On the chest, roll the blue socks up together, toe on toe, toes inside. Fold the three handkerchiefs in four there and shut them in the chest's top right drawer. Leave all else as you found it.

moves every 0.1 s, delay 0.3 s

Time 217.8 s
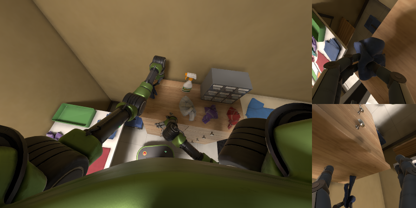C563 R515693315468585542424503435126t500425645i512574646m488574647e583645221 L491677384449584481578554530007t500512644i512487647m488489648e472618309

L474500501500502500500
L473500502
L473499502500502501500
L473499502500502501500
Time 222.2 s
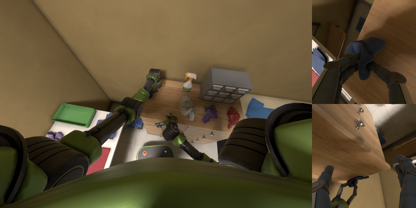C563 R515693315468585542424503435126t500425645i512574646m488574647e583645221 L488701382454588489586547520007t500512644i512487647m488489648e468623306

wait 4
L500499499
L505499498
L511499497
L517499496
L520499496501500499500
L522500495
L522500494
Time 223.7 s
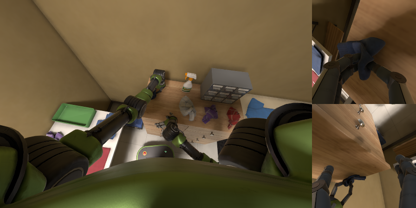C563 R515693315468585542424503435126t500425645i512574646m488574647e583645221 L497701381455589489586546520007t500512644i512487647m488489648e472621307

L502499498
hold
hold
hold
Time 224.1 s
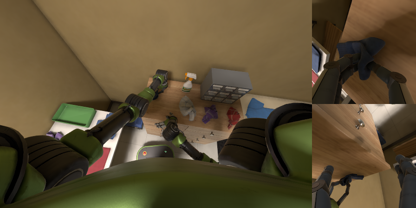C563 R515693315467585542424503435126t500425645i512574646m488574647e583645221 L501701380455589489587546520007t500512644i512487647m488489648e475618308

hold
L497499499501500496500
L495499499502500492500
L493498498503500488500
L492497498504500486500
L491497498504501485500
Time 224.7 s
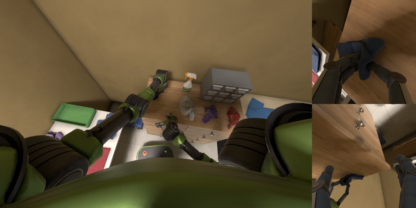C563 R515693315467585542424503435126t500425645i512574646m488574647e583645221 L501701380456589489587545520007t500512644i512487647m488489648e475619307

L491498498504500485500
L491499498504500485500
L491499498504500484500
L491499499504500483500
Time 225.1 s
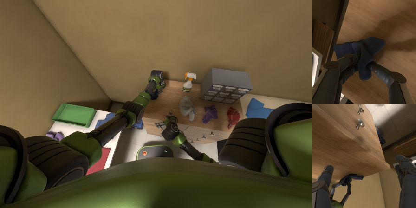C563 R515693315467585542424503435126t500425645i512574646m488574647e583645221 L500701380469595493592532522007t500512644i512487647m488489647e468628301

L490499499504500482500
L490499498504500482500
L490499498504500482500
L490500498505500482500t500480490
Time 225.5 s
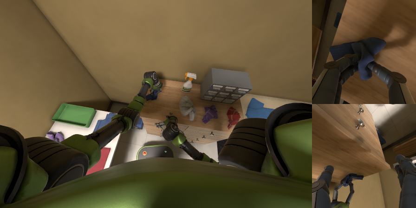C563 R515693315467585542424503435126t500425645i512574646m488574647e583645221 L498701380486599497596515522007t500513645i512488647m488490647e461634296

L490500499505500481500
L490500499505500481500
L490501499504500481500
L490501498504500481500
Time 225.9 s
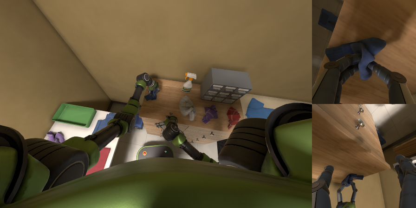C563 R515693315468585542424503435126t500425645i512574646m488574647e584645221 L495701380505600501597495523007t500513645i512488646m488490647e455638291

L491502498504500481500
L491501498505500481500
L491502498505500482500
L491502498505500482500
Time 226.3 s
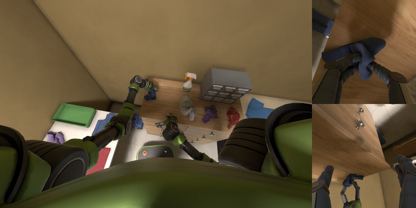C563 R516693315468585542424503435126t500425645i512574646m488574647e583645221 L493701380525597506594474522007t500513645i512488646m488490647e450641288

L491502499504500483500
L492503499504500483500
L492503499504500484500
L493503499504500484500
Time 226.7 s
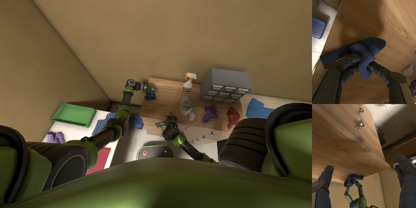C563 R516693315468585542424503435126t500425645i512574646m488574647e584645221 L491702380542590510588457520007t500513645i512488646m488490647e446643286

L493503499504500485500
L493503499504500485500
L494503498503500487500
L495502499502499491500
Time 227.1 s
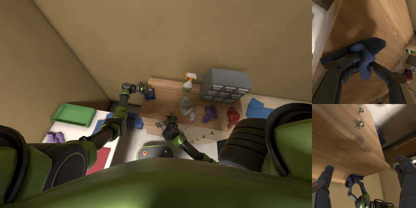C563 R516693315468585542424503435126t500425645i512574646m488574647e584645221 L489703380559580513577439518006t500513645i512489646m488490647e443642287

hold
hold
hold
hold
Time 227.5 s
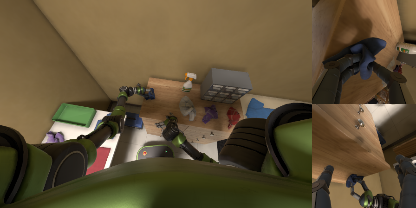C563 R516693315468585542424503435126t500425645i512574646m488574647e584645221 L487703380570570516568428516006t500513645i512489646m488491647e441640290

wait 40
L499498499498501507500t500483491i500513494m500514493
L497497498497501515500t500498497i500498499m500499498
L495497498495501521500t500518501i500480501m500479501
L494497498495500524500t500526501i500473501m500471500
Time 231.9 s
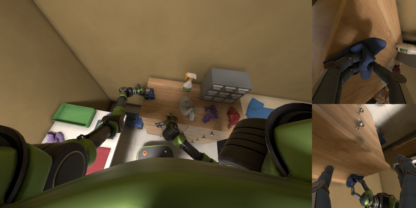C563 R516693315468585542424503435126t500425645i512574646m488574647e584645221 L487704380571569516567427516006t500513645i512489646m488491647e440640290

L494497498494500524500t500527501i500475501m500471500
L494498498495499524500t500514500i500486500m500485499
L493498499495499523500t500504500i500495500m500495500
L492499499495499521500i500498500m500499500
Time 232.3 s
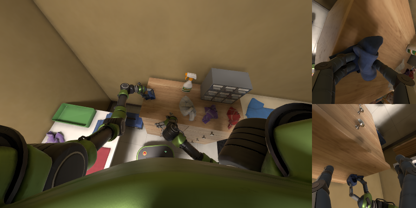C563 R516693315468585542424503435126t500425645i512574646m488574647e584645222 L485703379554583512581444518046t500532646i512469647m488470647e442642287

L492499499496500519500t500499500
L492500498496500517500
L493500498497500515500
L493500498497500514500m500501500
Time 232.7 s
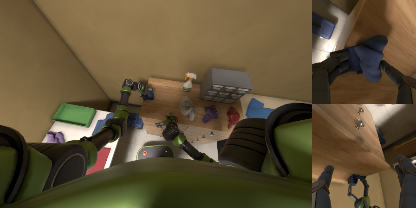C563 R516693315468585542424503435126t500425645i512574646m488574647e584645221 L482704379532594507592467522063t500541646i512461647m488460647e445643286

L493500498497500512500
L494500497497500511500
L494501497498500508500
L494501497499500506500
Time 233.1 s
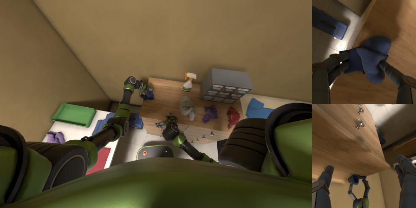C563 R515693315468585542424503435126t500425645i512574646m488574647e584645221 L480704379516599504596483523063t500541646i512461647m488461647e447642287

L494501498499500504500
L495501498499500503500t500499500
L496501498
L497500498
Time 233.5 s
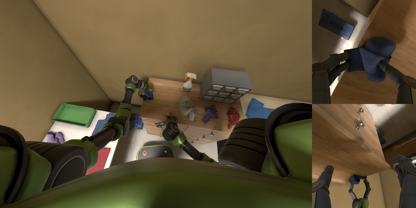C563 R515693315468585542424503435126t500425645i512574646m488574647e583645221 L478704378508600502597492523063t500541646i512461647m488461647e448642287

hold
L498500499
L499500499
hold
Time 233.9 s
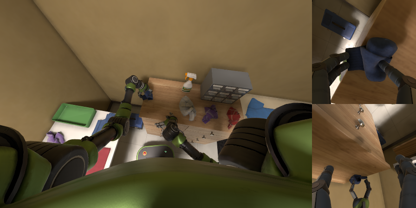C563 R516693315468585542424503435126t500425645i512574646m488574647e583645221 L476705378506600501597494523063t500541645i512461647m488461647e448642288

hold
L500500499
L501501500
L503501500t500498500
L506500502
L510500503
L514500505
L518500506
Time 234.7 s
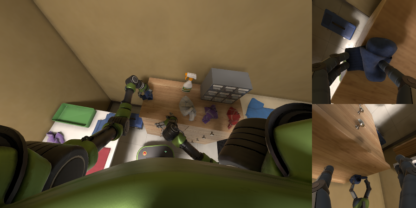C563 R516693315468585542424503435126t500425645i512574646m488574647e583645222 L477705378506600501597494523062t500540645i512461647m488461647e448641288

L522499508t500501500
L523499508
L523499508
L517499505t500501500
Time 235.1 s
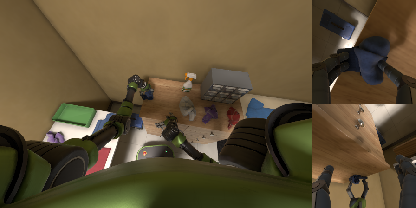C563 R516693315468585542424503435126t500425645i512574646m488574647e584645221 L481705380505600501597495523061t500539645i512461647m488461647e449640290

hold
hold
hold
hold
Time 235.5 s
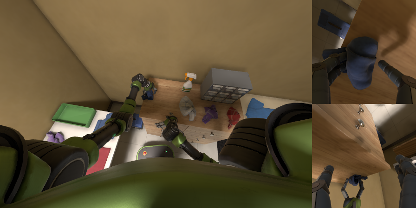C563 R515693315468585542424503435126t500425645i512574646m488574647e583645221 L488705382505600501597495523062t500540645i512461647m488461647e452638293

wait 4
L499497499
L499494499
L499491499
L500489499
L500489499
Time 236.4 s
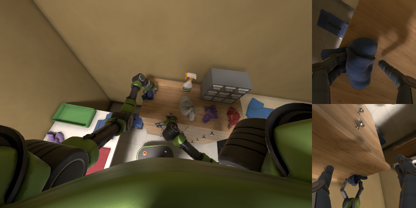C563 R515693315468585542424503435126t500425645i512574646m488574647e583645221 L488705382505600501597495523062t500540645i512460647m488461647e453637293

L500489499
L500488499
L500488499
L500489499
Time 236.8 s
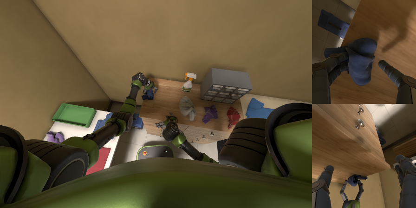C563 R515693315468585542424503435126t500425645i512574646m488574647e584645221 L488702382505600501597495523062t500540645i512461647m488461647e453638293

L500490500
L499493499
hold
hold
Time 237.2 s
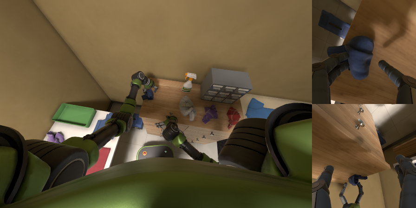C563 R515693315468585542424503435126t500425645i512574646m488574647e583645221 L488699382505600501597495523062t500540645i512461647m488461647e453638293

hold
hold
L500500499500500504500t500497500i500502500m500502500
L500500499499500507500t500490499i500508499m500508499
L500499499498500510500t500496500i500503500m500503500
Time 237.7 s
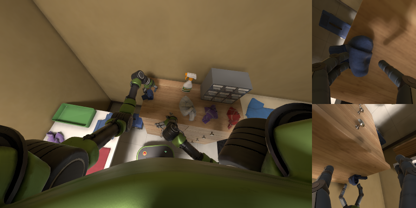C563 R515693315468585542424503435126t500425645i512574646m488574647e583645221 L488697382505600501597495523062t500540645i512461647m488461647e453638293

L499499499497500512500t500502500m500499500
L499500499497500513500i500498500m500497500
L499501498497500514500m500498500
L499501499497500515500
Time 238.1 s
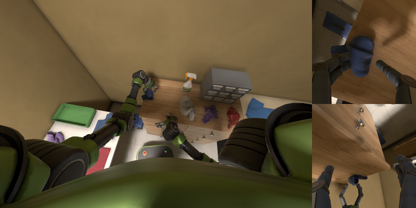C563 R516693315468585542424503435126t500425645i512574646m488574647e584645221 L488697382500600500597500523051t500533645i512465646m488466646e454637294

L500502498497500515500
L500503499497500514500
L500505499497500513500
L500508499497500511500
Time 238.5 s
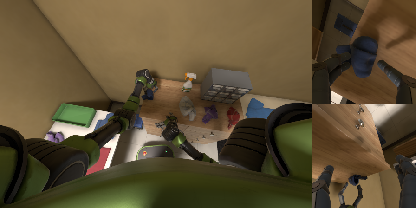C563 R515693315468585542424503435126t500425645i512574646m488574647e583645221 L487698382485599496596515522058t500538645i512463647m488463646e457635296

L500509500497500510500
L501511499498500510500
L500510499498500509500
L500508499
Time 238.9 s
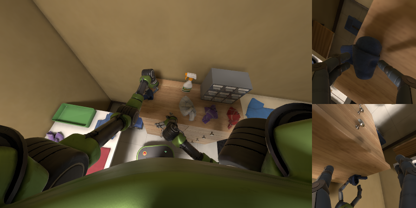C563 R515693315468585542424503435126t500425645i512574646m488574647e583645221 L487699382471595493593530522058t500538645i512463647m488463646e461631300

hold
L500501499500500501500
hold
hold
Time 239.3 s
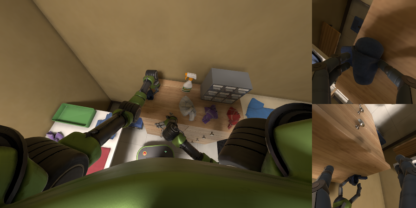C563 R515693315468585542424503435126t500425645i512574646m488574647e583645221 L487703382461592491589540521058t500538645i512463647m488463646e465627303

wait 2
Lt500492500i500508500m500508500
Lt500488500i500512500m500512500
Lt500488500i500512500m500512500
Lt500488500i500512500m500512500
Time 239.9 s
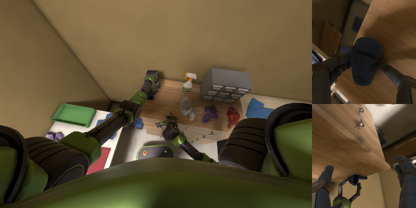C563 R515693315468585542424503435126t500425645i512574646m488574647e583645221 L487703382460591491589541521058t500538645i512463647m488463646e465626304

Lt500493498i500506499m500506499
Lt500485495i500512497m500512497
Lt500479491i500517494m500517494
Lt500482493
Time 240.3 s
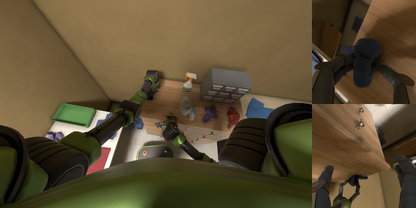C563 R515693315468585542424503435126t500425645i512574646m488574647e583645221 L487703382460591491589541521032t500525645i512476647m488476647e465626304

Lt500487495i500511496m500511496
Lt500490497i500509498m500508498
Lt500492498i500507499m500507499
Lt500494499i500505499m500505499
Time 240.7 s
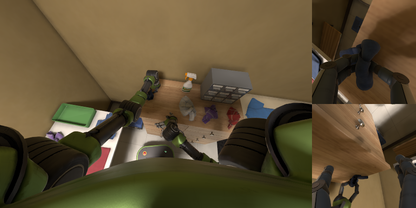C563 R515693315468585542424503435126t500425645i512574646m488574647e583645221 L487703382460591491589541521009t500513641i512486644m488486644e465626304

Lt500496499i500504499m500504499
Lt500498500i500502500m500502500
Lt500499500i500501500m500501500
Lt500500501i500501500m500500501
Li500501500
L501499499t500501500i500500501
L506498500500500499500m500501500
L511498501501500498500i500501500
L514497502
L516498502501500497500t500499501
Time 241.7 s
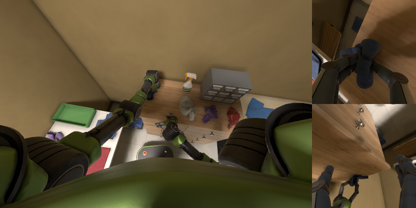C563 R515693315468585542424503435126t500425645i512574646m488574647e583645221 L488703382460591490589541521015t500516645i512484647m488484646e465626304

L518498503501500496500
L519498504501500494500t500499500
L519498504502501493500
L518499503502500493500
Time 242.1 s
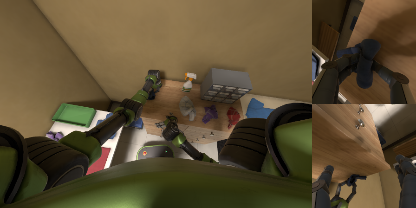C563 R515693315468585542424503435126t500425645i512574646m488574647e583645221 L492703383463592491590539521016t500517645i512484647m488484646e467625305

L517499503502500493500
L516498503502500493500
L515499503502500493500
L512499502501500494500
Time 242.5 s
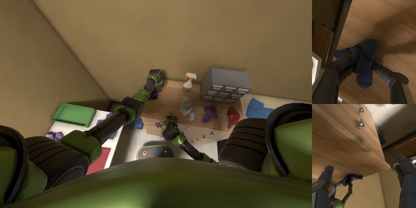C563 R515693315468585542424503435126t500425645i512574646m488574647e583645221 L498703384469595493592532521016t500517645i512484647m488484647e469623306

L508499501
hold
hold
hold
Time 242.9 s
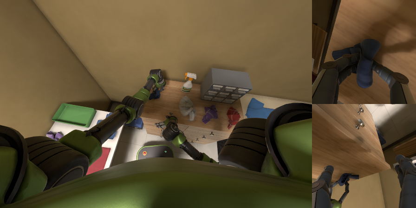C563 R515693315468585542424503435126t500425645i512574646m488574647e583645221 L503703386475597494594525522016t500517645i512485647m488484647e469622307

hold
hold
hold
L498499498
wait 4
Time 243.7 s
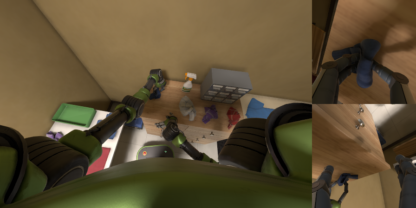C563 R515693315468585542424503435126t500425645i512574646m488574647e583645221 L504702386476597494594524522016t500517645i512485647m488484647e470621308

L497499499501500496500
L495499498502500492500
L493499497503500489500
L493499497504500487500
L493499497504500486500
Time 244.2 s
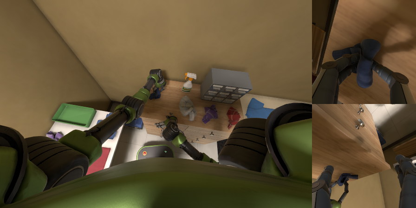C563 R515693315468585542424503435126t500425645i512574646m488574647e583645221 L504702386477597494595524522016t500517645i512485647m488484646e469622307

L492499497504500485500
L492499497504500484500
L492500498504500484500
L492500498504500484500
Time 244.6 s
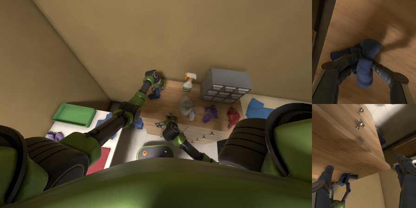C563 R515693315468585542424503435126t500425645i512574646m488574647e583645221 L502702385490599498597511523016t500517645i512485647m488484646e464629302

L492500498504500483500
L492500497504500483500
L492500497504500482500
L492500497504500482500
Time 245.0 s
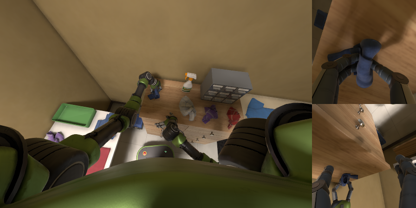C563 R515693315468585542424503435126t500425645i512574646m488574647e583645221 L500703385507600502597493523016t500517645i512485647m488485646e458634297

L493500498504500482500
L493501497504500482500
L493501498505500483500
L493501498505500483500
